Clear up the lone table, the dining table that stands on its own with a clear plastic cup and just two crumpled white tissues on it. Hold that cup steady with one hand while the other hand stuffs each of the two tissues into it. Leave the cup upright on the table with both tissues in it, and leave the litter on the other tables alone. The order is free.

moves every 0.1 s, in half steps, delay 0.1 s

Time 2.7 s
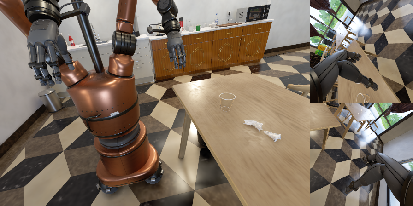C531 R446521334500600500515500401081t513490603i518589604m503590605r489590602e376456397 L518541397501600500484501599081t513510603i518411604m503411605r489410602e483450474

hold
R500504500 L500504500
R500516500e500518500 L500516500e500518500
R500532500e500536500 L500532500e498536500
R500546500e500546500 L500546500e500546500
R500554500e502544498 L500554500e508546497
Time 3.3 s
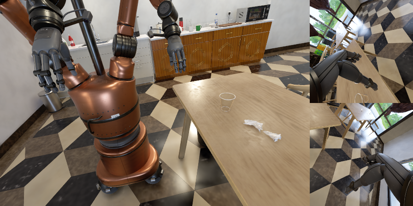C531 R446529334500600500515500401081t513490603i518589604m503590605r489590602e376463397 L518549397501600499484501599081t513510603i518411604m503411605r489410602e483456474

R500548502e502542500 L500550500e506542497
R500542502e500540500 L500542500e500542500
R498540500e500542500 L500540502e498542500
R498542500e500542500 L498540500e498542500
R500536500e500540500 L500536500e496540503
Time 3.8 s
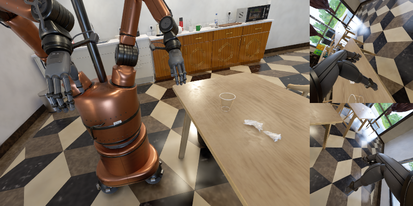C531 R446541334500600500515500401081t513490603i518589604m503590605r489590602e377474397 L518561397501600499484501599081t513510603i518411604m503411605r489410602e484467474

R500524500e498538502 L500526500e493538505
R500508500
hold
hold
hold
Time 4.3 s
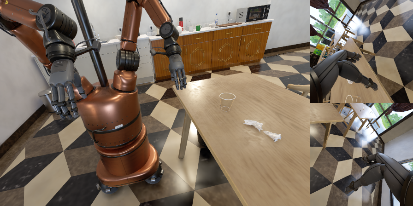C531 R446543334500600500515500401081t513490603i518589604m503590605r489590602e376479397 L518563397501600499484501599081t513510603i518411604m503411605r489410602e483472475

hold
hold
Re510492512
Re520486523
R500500502e523486526
Re523488524
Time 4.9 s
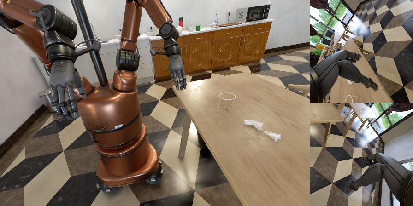C531 R446543334500600500515500401081t513490603i518589604m503590605r489590602e380476401 L518563397501600499484501599081t513510603i518411604m503411605r489410602e483472474

Re523490524
Re523490524
Re525492524
Re525492524
R509504505502500498500e522496519 L509500505498498502500
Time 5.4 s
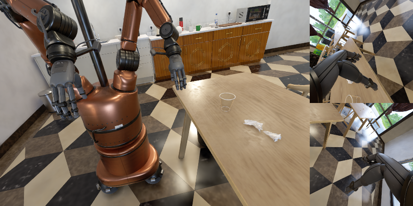C531 R446543334500600500515500401081t513490603i518589604m503590605r489590602e386474408 L518563397501600500484501599081t513510603i518411604m503411605r489410602e483472474

R527514516504498489500e516498509 L531506513492490510500
R548524528505496481500 L551512524487482517500
R566530539508494474500 L562514528485480521500
R577536545509492470500 L566514529483478521500
R581540547511492470500 L566514529483478521500
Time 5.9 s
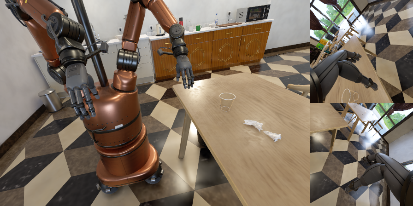C531 R458549341515599505519502402081t513490603i518589604m503590605r489590602e390474409 L529565402489599489472508596081t513510603i518411604m503411605r489410602e491476478

R581540547511494470500 L566516531483478521500
R582540549511494468500 L568516531484478523500
R582540549508494466500 L566514531484478523500
R582540549509492468500 L566514531483476521500
R581540547511492468500 L566516531485476521500
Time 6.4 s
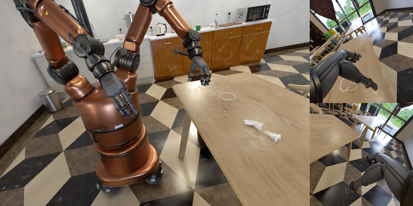C531 R483560356544588517527505404081t513490603i518589604m503590605r489590602e401478409 L548569410473590467449515584081t513510603i518411604m503411605r489410602e502485483

R581542547511494468500 L564518529485478521500
R581542547511494468500 L566518529483478521500
R581540547509494468500 L566516529483478521500
R583542546509494468500 L564516529483478521500
R583542546511492468500e570552508 L562516530483478521500e529548517
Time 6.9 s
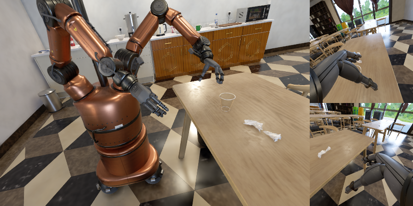C531 R506571369566569528534505406081t513490603i518589604m503590605r489590602e419487411 L565574418464577448430515570081t513510603i518411604m503411605r489410602e512499492

R583542546511492468500e568560504 L564520529483478521500
R581542547509494468500 L561524526483478521500
R579546545509494468500 L559530522483478521500
R574550542509494468500 L556540519483478521500
R567552535509494472500 L549548512483478521500
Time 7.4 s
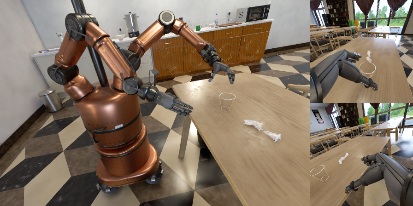C531 R526581381580547538541503409081t513490603i518589604m503590605r489590602e436506411 L579580424463562431416510554081t513510603i518411604m503411605r489410602e520514496

R558550530508494474500 L540554507485478521500
R547546524506496479500e536580496 L531554503485480519500
R534542518507498483500e528570499 L522548500487482517500
R524532512504498487500 L516536499490486512500
R511516504 L508518501
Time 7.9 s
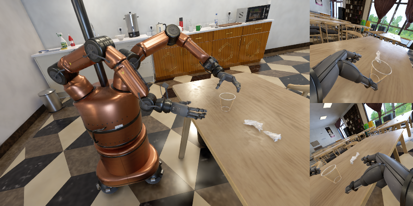C531 R539593388586528544545501411081t513490603i518589604m503590605r489590602e444525410 L589593425467545417407501537081t513510603i518411604m503411605r489410602e525530498

R502504502502500498500
hold
R498498500500500500500
hold
hold
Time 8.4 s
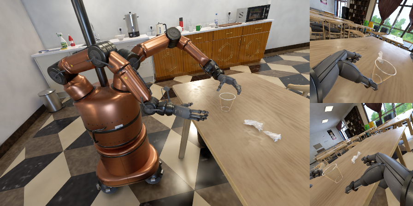C531 R540594389586526544545500411081t513490603i518589604m503590605r489590602e444526410 L589594425468544416407500536081t513510603i518411604m503411605r489410602e525531498

hold
L500496500
hold
L498498500
R500500500
L498500498
L489508486
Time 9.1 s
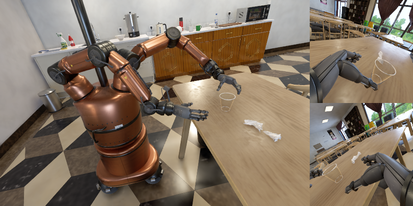C531 R540594389586526544546500411081t513490603i518589604m503590605r489590602e444526410 L589594425468544416407500536081t513510603i518411604m503411605r489410602e525531498

L479520471
L472524456e506516497
L471522448e507512493
L473514448e505512495
L478508453e504514497
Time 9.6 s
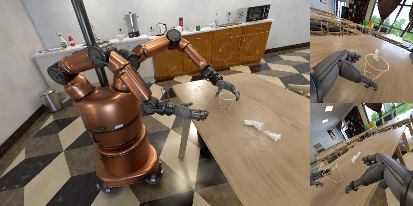C531 R540595389586526544546500411081t513490603i518589604m503590605r489590602e444526410 L582599412468544416407500536081t513510603i518411604m503411605r489410602e526534498

L483504462e504514497
L487502470
L493502481
hold
L500498500
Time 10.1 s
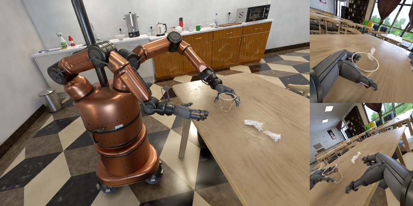C531 R540594389586526544546500411081t513490603i518589604m503590605r489590602e444526410 L580600407468544416407500536081t513510603i518411604m503411605r489410602e527537497

hold
Lt500497501i500503501m500504500r500504500
L500500498t500489501i500512501m500512500r500512500
L499502496t500488501m500512500r500512500
L501502496t500487500i500512500m500512500r500512500
L501500496t500490500i500510500m500512500r500512500
L500500498t500488500i500511500m500512500r500512500
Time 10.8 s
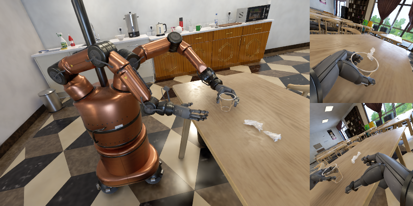C531 R540595389586526544546500411081t513490603i518589604m503590605r489590602e444526410 L580601406468544416407500536059t513497605i518425605m503424605r490424602e527538497

Lt500497500i500503500m500505500r500506500
Lt500495500m500499500r500503500
Lt500493500i500500499r500501500
Lt500491500i500502500m500500499
Li500504500r500501500
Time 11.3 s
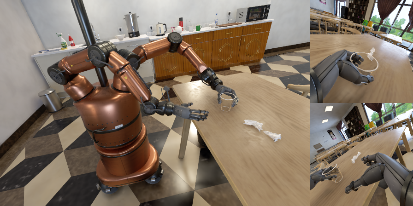C531 R540595389586526544546500411081t513490603i518589604m503590605r489590602e444526410 L580601406468544416407500536049t513491605i518430605m503429605r489431602e527538497

Lt499494499m500502499
Lm500502500
hold
hold
L491490497
